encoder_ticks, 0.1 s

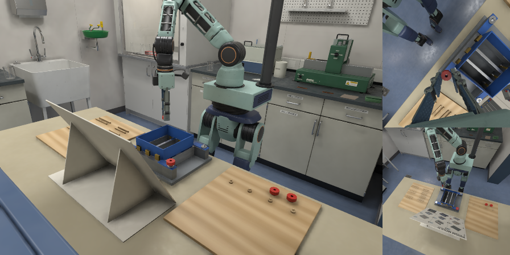R joints 77 46 75 130 -59 53 -107, 372 -96 134, 0 1 -100, 59 81 1, 28. Torso joints 441. Base. Camera 1103 628 521, -72 -57 -40, -63 77 3
2922,2576,2898,3532,1373,2656,829,28,441,0,0,2048

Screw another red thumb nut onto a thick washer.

2904,2590,2861,3532,1339,2639,823,1,440,0,0,2048
